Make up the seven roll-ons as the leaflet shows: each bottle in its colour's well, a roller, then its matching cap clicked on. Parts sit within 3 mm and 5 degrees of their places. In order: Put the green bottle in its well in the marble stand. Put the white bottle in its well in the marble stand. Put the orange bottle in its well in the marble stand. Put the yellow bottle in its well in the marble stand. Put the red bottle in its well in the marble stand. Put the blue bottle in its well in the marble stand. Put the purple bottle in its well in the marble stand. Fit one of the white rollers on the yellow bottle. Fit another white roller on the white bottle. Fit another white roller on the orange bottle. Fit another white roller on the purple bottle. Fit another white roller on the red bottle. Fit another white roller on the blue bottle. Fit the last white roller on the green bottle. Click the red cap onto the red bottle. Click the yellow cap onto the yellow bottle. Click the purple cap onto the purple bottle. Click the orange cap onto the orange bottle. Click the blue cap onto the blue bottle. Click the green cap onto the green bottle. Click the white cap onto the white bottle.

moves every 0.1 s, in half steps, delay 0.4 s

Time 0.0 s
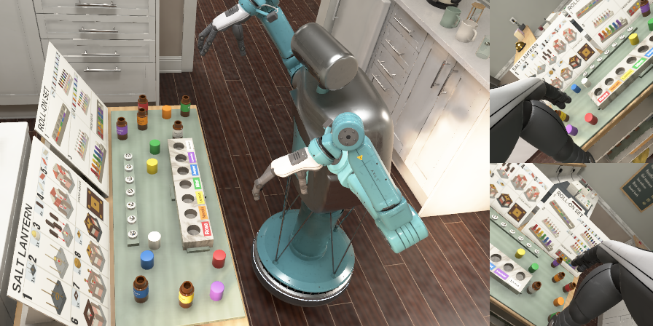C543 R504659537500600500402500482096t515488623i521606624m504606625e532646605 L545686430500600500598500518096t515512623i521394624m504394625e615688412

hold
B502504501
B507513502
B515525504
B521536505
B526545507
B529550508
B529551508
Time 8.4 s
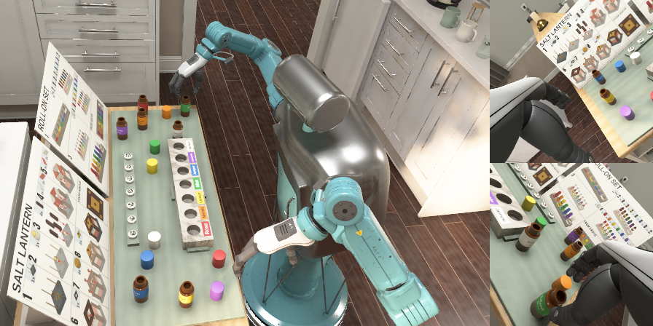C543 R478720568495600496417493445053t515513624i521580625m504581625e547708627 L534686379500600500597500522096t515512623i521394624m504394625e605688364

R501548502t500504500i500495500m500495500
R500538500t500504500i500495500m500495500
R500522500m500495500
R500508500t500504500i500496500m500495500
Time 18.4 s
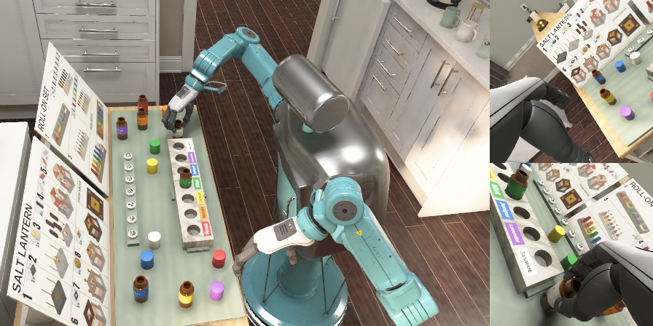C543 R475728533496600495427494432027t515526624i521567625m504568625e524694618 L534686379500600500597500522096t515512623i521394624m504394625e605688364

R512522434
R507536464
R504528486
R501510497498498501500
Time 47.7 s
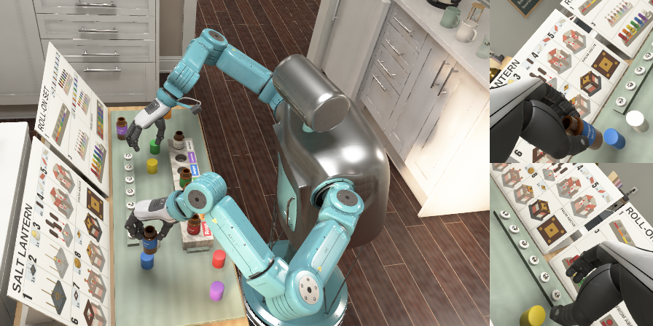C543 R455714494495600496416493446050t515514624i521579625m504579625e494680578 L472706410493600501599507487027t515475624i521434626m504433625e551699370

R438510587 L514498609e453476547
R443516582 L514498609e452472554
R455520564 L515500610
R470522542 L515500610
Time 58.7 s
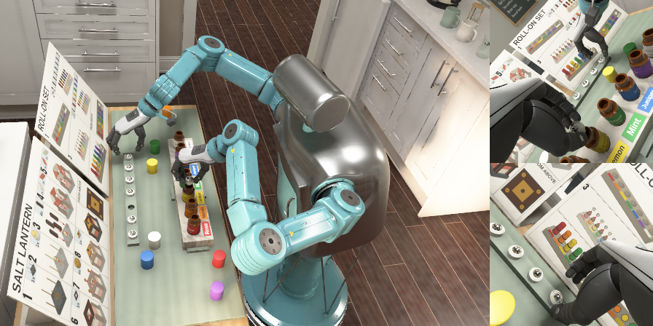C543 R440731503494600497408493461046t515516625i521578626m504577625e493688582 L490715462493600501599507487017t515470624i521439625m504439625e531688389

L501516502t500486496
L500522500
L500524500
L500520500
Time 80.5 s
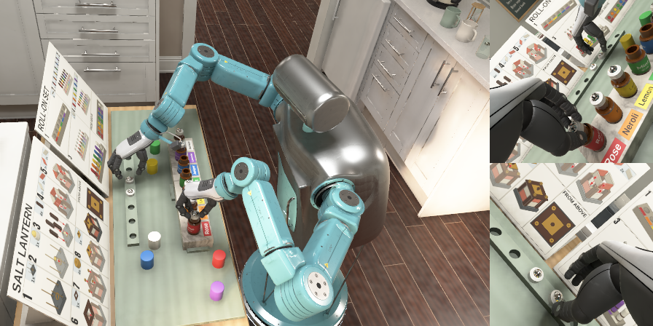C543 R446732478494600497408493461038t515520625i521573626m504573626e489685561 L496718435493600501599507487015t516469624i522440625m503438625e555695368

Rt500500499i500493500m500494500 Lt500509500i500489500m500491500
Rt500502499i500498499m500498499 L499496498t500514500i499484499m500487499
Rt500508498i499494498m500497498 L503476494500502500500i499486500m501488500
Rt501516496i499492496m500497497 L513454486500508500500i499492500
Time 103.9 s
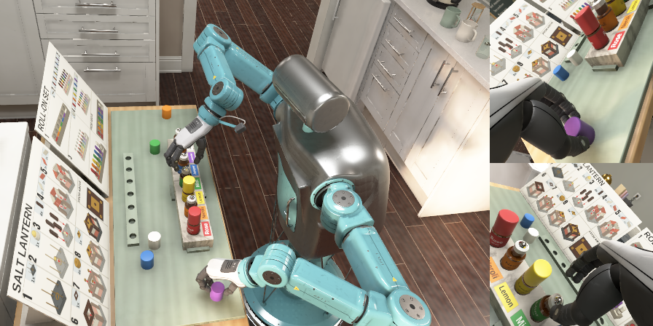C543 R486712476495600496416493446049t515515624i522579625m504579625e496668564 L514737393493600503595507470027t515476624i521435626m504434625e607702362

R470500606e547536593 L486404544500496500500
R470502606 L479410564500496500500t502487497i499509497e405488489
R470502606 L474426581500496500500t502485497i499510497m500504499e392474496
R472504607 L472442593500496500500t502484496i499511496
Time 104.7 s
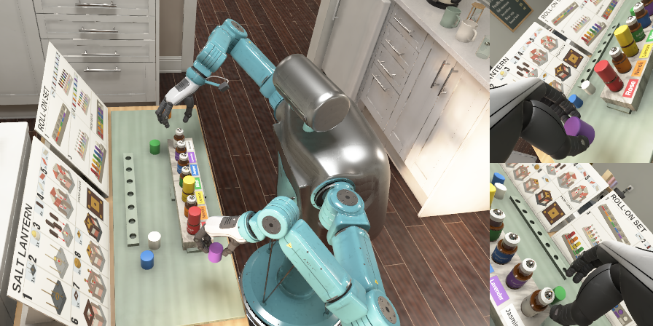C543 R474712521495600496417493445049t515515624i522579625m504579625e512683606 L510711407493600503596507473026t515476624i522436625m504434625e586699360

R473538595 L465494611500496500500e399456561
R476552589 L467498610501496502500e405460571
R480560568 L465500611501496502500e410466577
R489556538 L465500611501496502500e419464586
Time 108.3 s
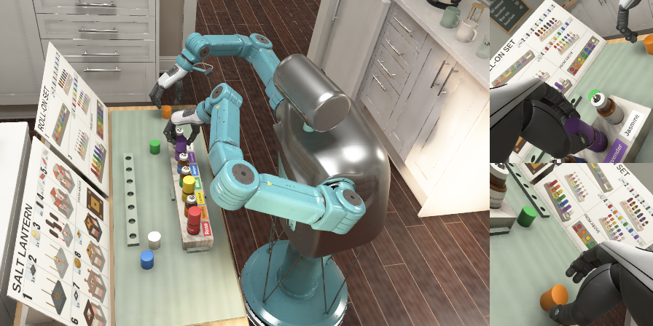C543 R462730564495600496416493446049t515515624i522579625m504579625e537702625 L480718503493600501599507486024t516474624i521436626m504435625e517681426

Li499515495
L500498500
hold
L501498502
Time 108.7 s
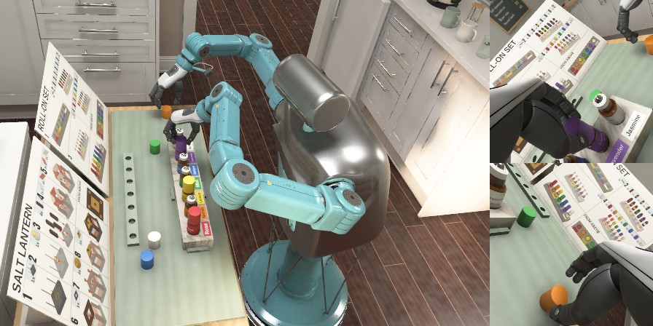C543 R462730563495600496416493446049t515515624i522579625m504579625e537702624 L480717503493600501599507486024t515474624i522436626m504434625e517680426

hold
L500498500
hold
hold
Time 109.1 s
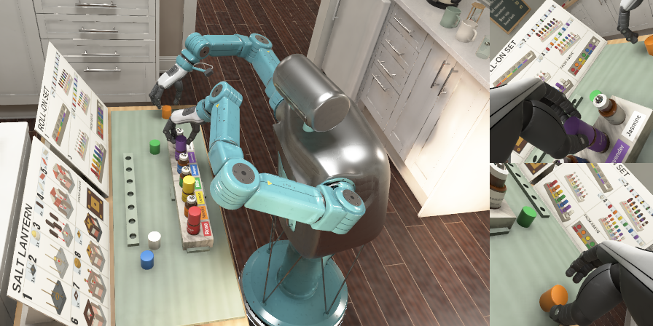C543 R462730563495600496416493446049t515515624i522579625m504579625e537702625 L480717503493600501599507486024t515474624i522436626m504434625e517680426

R499514498t500503500i500497500m500498500 L500504500t502484496i498512496m501506498e501496502
R499530498t500505500i500495500m500496500 L500510500t501494499i499504499m500502499e501496502
R500534500m500496500 Lt500501500i500499500m500499500
R502528499t500505500i500496500m500496500 Li501499500m500498500
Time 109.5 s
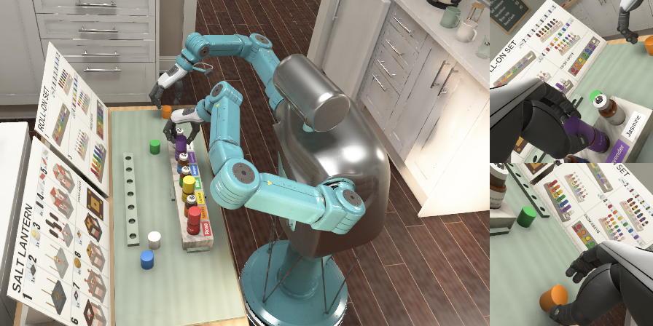C543 R462730563495600496416493446049t515515624i522579625m504579625e537702625 L480716503493600501599507486024t515474624i522436626m504434625e517680427

R502516499t500504500i500496500m500496500 L500502500t500501500i501498500m500498500
Rt499504500i500496500m500496500 Lt500501500i500498500m500497500
Rt499504500i500496500m500496500 Lt500505500i500493500m500495500
Rt500504500i500496500m500496500 L500498500t500511499i499487499m500490500
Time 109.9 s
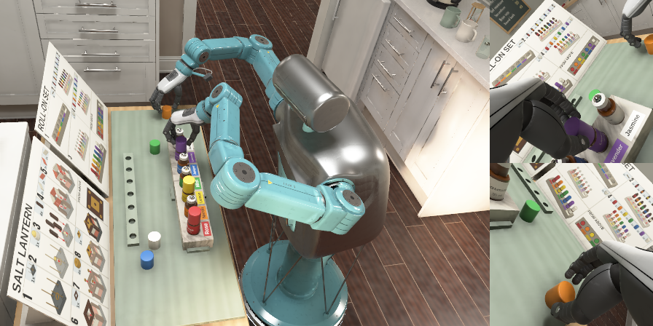C543 R462735563495600496416493446041t516519624i522574625m504575625e538703625 L480718503493600501599507486027t515476624i522435626m504433625e517679426

Rt500504500i500496500m500496500 L500478491t500510500
Rt500505500i500496500m500496500 L497458479t500505500
Rt500501500i499500500m500501500 L494458444i499498500
Rt500506498i499497499m500499499 L490468412t500499500
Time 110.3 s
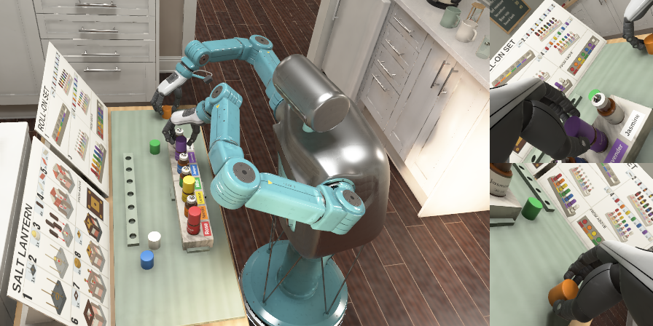C543 R462736563495600496416493446032t515523624i521570625m504570625e538704625 L480718503493600501599507486034t515479624i523430626m504429625e517680426

Rt501512497i499494498m500497499 L487484393t500499500
R500496500t501516496i500490498m500495499 L487494390e532510405
R500478500i500491498m500495499 L487500390
R502454495t501509498i500493499m500496499 L487500390
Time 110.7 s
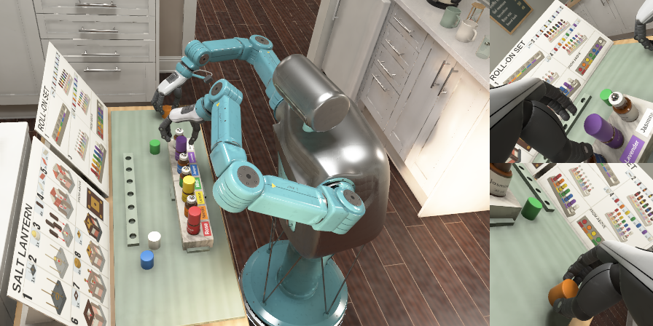C543 R462736563495600496416493446029t515525625i521568625m504569625e538704625 L479711495493600501599507486050t515486624i522421625m504422625e519677422

R504428482 L489500389
R508412466 L487500390
R514412447 L487502390
R519424430e452458472 L486506389
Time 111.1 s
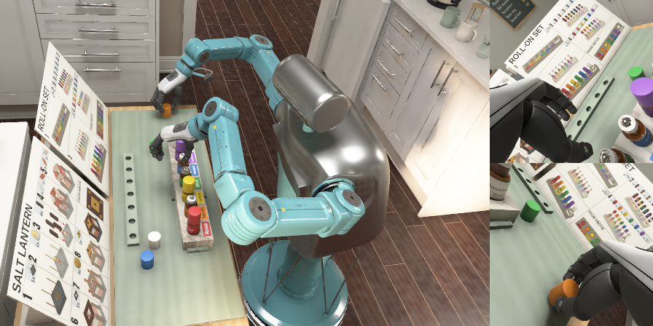C543 R462733563495600496416493446026t515527624i521567625m504569625e538703625 L476709472492600501599508486049t515485624i521421625m504422625e525680402

R523440414e449450466 L487510390
R527454405 L487516390500498500500
R527468400t500511498 L487526393e553524455
R528476398t500512497i499492498m500495499 L488536397
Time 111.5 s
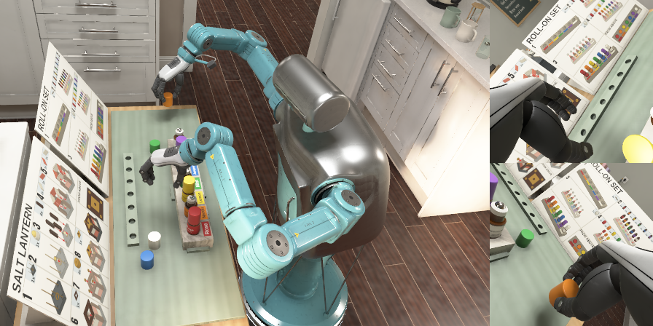C543 R464716555495600496416493446026t515526624i521567625m504568625e531699622 L474709449493600501599507486049t515485624i521421625m504422625e534686386

R529484395t501514496i499491497m500495498 L491552409
R528492393m500494498 L492566424
R528498393t501516496i500490497m500493498e451454429 L493566451
R529498395e458450420 L496554477
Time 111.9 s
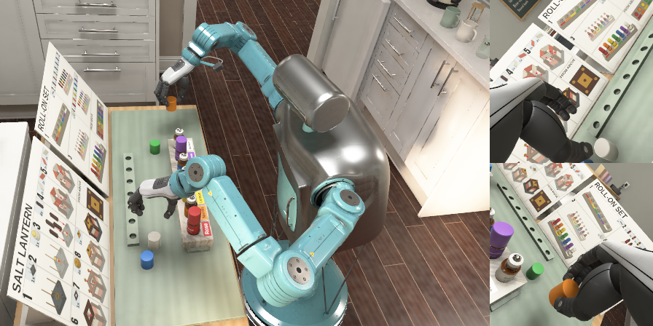C543 R470707534495600497416494446026t515527624i521567625m504568625e520688614 L471714426493600501599507487049t515485624i521421625m504422625e545692374

R530498397 L499532494
R529500395
R530500394
R530500394e478464398
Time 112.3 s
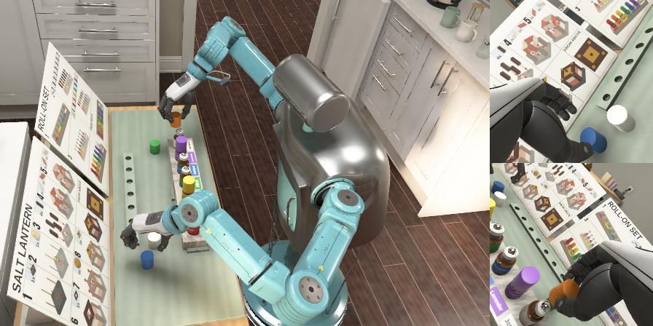C543 R476705512495600497416494446025t515527624i521566625m504568625e508678600 L469726412493600501599507487049t515485624i521421625m504422625e554699368

R529500395e487466398
R529500395e493472396
R529500395e498478394
R529500395e505482394
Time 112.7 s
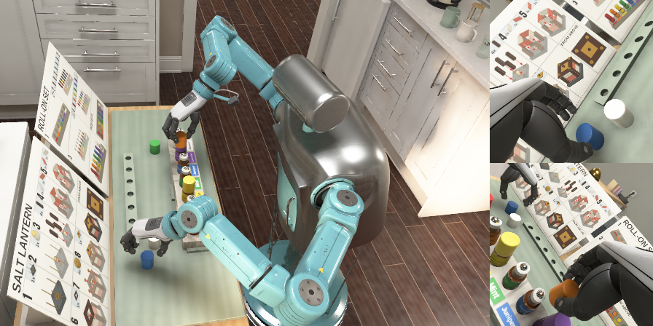C543 R482705490495600497416494446025t515527624i522566625m504568625e500669580 L469729412493600501599507487049t515485624i521421625m504422625e555701368

R530500397
R528506402
R520516425498500501500
R512522452
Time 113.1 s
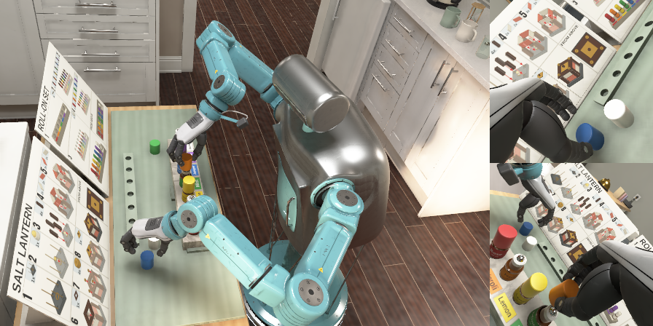C543 R488705467495600497416494446025t515527624i522566625m504568625e498663558 L469729412493600501599507487049t515485624i521421625m504422625e555701368

R506516478t501513497i499492498
Rt501511497i499494498m501495498
hold
hold
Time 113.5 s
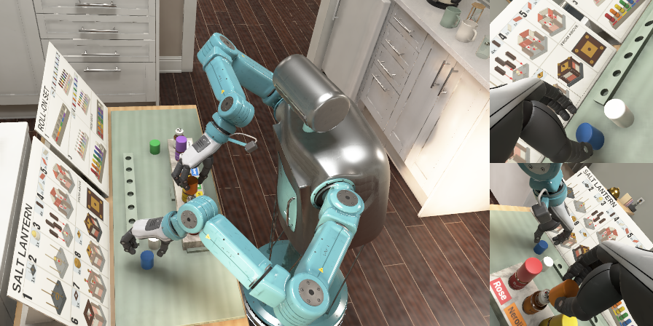C543 R493707449495600497416494446025t515527624i522566625m504568625e501662537 L469729412493600501599507487049t515485624i521421625m504422625e555701368

Ri500494499
hold
hold
L500502500
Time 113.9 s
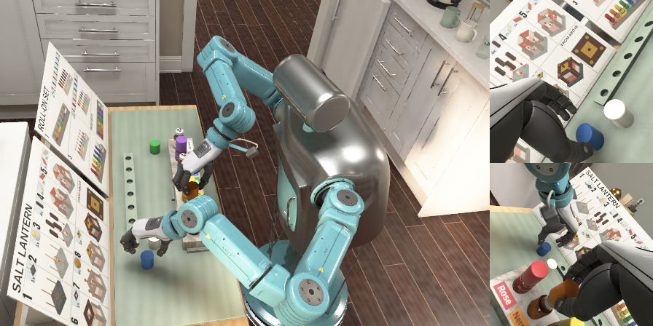C543 R493709447495600496416493446026t515526624i521566625m504568625e501663535 L469729412493600501599507487049t515485624i521421625m504422625e555701368

hold
hold
hold
R500518500t501517496i499490497m500493498
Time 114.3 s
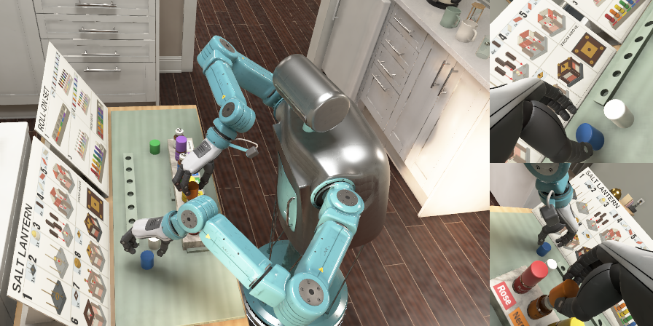C543 R493709447495600496416493446026t515526624i522566625m504568625e501663535 L469729412493600501599507487049t515485624i521421625m504422625e555701368

R500534500t502522494i499487496m500491497
R500540500e495510498
R500536500i499487496
R500528500
R500522500
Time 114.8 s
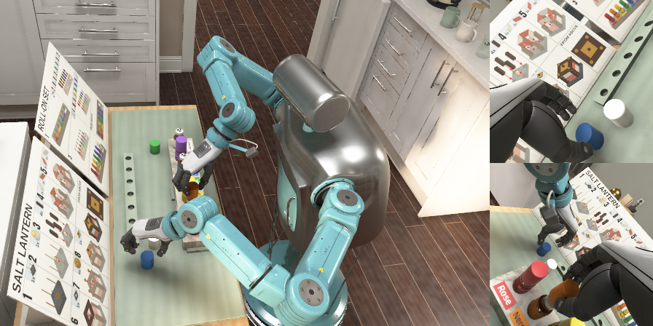C543 R493710447494600496416493446025t515526624i522566625m504568625e501663535 L469729412493600501599507487049t515485624i521421625m504422625e555701368

R500516500
R498518501t502524492i499485495m501490497
R498516501t503527490i499483494m501489496
R498512501t503530489i499482494m501488496
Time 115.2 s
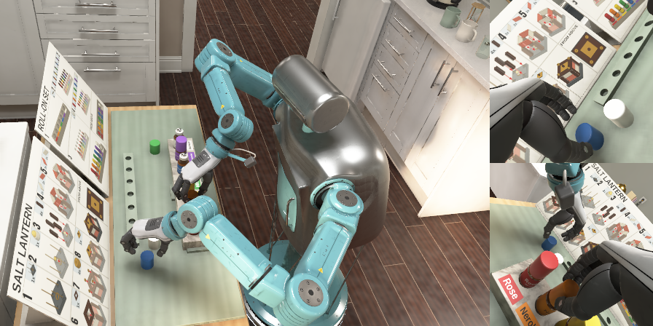C543 R493717447495600496416493446024t515527624i522565625m504568625e499666534 L469729412493600501599507487049t515485624i521421625m504422625e555701368

R500502500m500488496
R500490500
R500490500
R500492500t503527490i498484494m501489496
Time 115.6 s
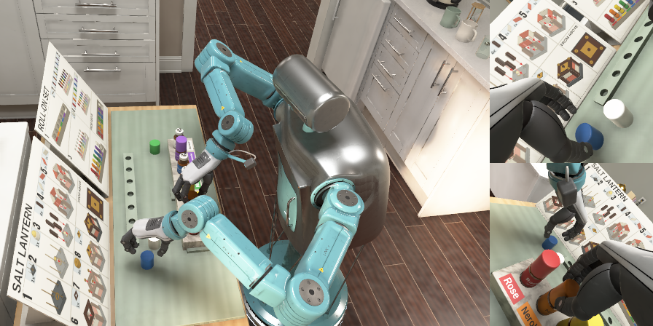C543 R493718447494600496416493446024t515527624i522565625m504567625e499666534 L469729412493600501599507487049t515485624i521421625m504422625e555701368

Rt502521493i498488496m501491497
hold
hold
R500502500t501511497i500494498m500496498 L500516500t500495500i500505500m500505500
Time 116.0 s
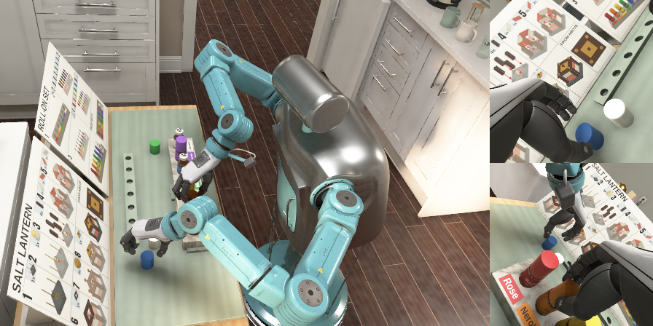C543 R493717447495600496416494446023t515527624i522564625m504567625e499666534 L469729412493600501599507487049t515485624i521421625m504422625e554701368

R500506500t500501500i501500500m500499500 L500532500
Rt500499500i500501500m500501500 L500536500t500495500i500505500m500505500
R500502500t500499500i500501500m500502500 L500530500t500496500i500505500m500505500
Rt500499500i499502500m500502500 L502518499t500496500i500505500m500505500
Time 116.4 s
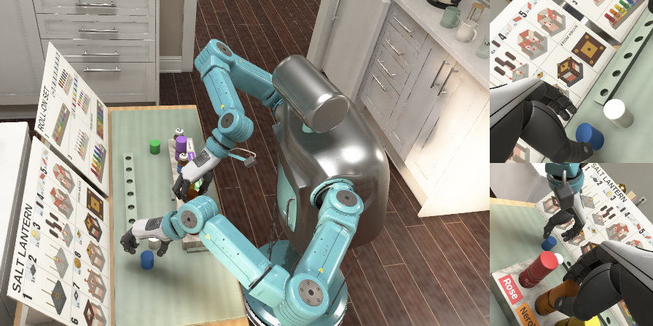C543 R493716447495600496416493446024t515527624i521565625m504567625e499666534 L469729412493600501599507487049t515485624i521421625m504422625e555701368

Rt500498500i500502500m500503500 Li500505500m500505500
Rt500491500i500509500m500508500 Lt500496500i500505500m500505500
R498496501t500490500i500512500m500510500 Lt500496500i500505500m500505500
R496480509500498500500i500510500m500507500 Lt500496500i500505500m500505500
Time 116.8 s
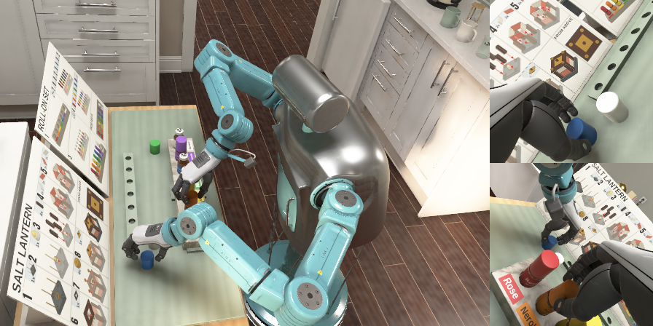C543 R493717447495600496416493446028t515524625i521567625m504569625e499666534 L469736412493600501599507487038t515480624i521427625m504427625e555704367

R489462522500496500500t500497500i500504500 Lt500499500i500501500m501500500
R474458551500490500500i500501500e493488566 Lt500494499i500503499m501501499
R459466580500484500500e485498597 Lt501487497i500507498m500503498
R452478595500482500500 Lt501484496i499510497m500505498
